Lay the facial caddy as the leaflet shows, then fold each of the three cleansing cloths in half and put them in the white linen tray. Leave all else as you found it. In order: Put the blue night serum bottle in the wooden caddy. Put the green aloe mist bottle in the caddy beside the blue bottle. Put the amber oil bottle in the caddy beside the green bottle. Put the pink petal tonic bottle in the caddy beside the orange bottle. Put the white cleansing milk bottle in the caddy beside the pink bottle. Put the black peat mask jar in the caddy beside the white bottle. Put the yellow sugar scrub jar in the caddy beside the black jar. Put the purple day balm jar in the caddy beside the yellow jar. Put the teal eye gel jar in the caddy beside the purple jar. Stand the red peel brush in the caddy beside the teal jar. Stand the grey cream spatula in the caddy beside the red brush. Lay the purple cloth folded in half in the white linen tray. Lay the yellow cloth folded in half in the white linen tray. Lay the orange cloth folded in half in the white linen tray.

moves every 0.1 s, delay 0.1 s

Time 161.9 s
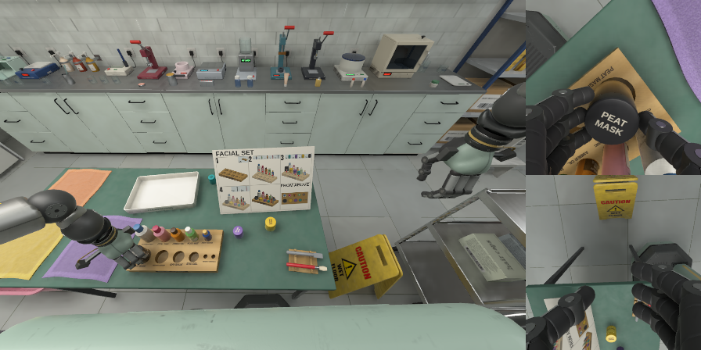C550 R614597321500600500502500400036t500472645i523526646m500526646r477526646e630505250 L386663298500600500428500570048t500532645i523473646m500467647r477473646e353555242

Lt500498500
L499500500500500499500t500497499m500505499
L497502501500500497500t500495499i500501500m500506499r500501500
L497503501t500494499
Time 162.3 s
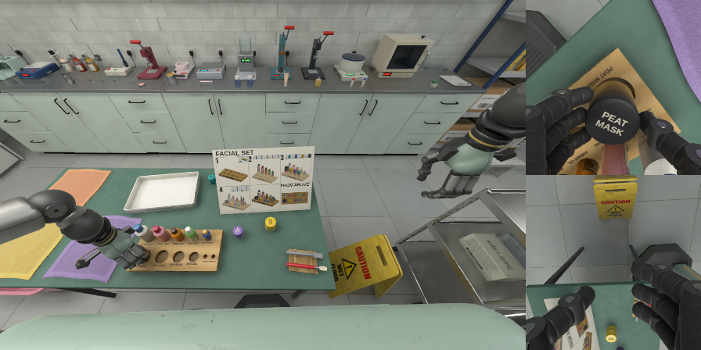C550 R614597321500600500502500400036t500472645i523526646m500526646r477526646e630505250 L386664298502600500428501570048t500533645i523472646m500467647r477472646e353555242

L499503499500500499500
L500503499
L500503499t500496499m500505499
L501503499t500497500
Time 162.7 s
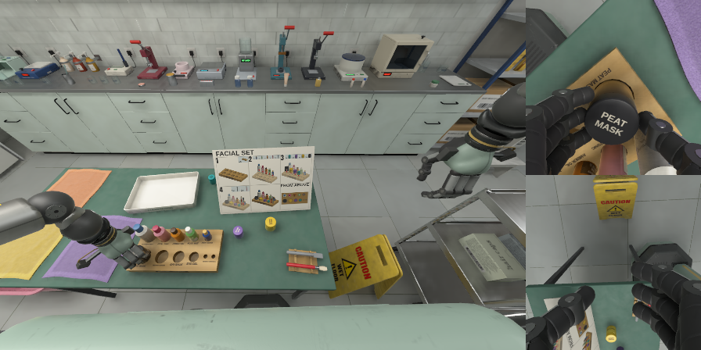C550 R614597321500600500502500400036t500472645i523526646m500526646r477526646e630505250 L386665299503600500428502570047t500532645i523473646m500467647r477473646e353555242

L501503499t500498500i500499500r500499500
L500502499m500504500
Lt500498500
hold
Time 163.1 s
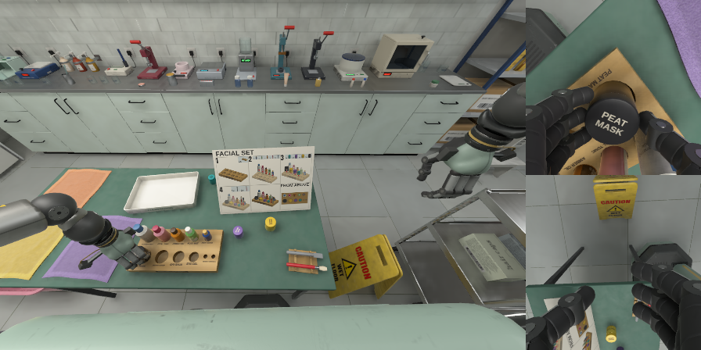C550 R614597321500600500502500400036t500472645i523526646m500526646r477526646e630505250 L386667298503600500428502570048t500533645i523472646m500467647r477472646e353555243

Lm500505499
hold
L500500499m500504499
L500503499t500497499
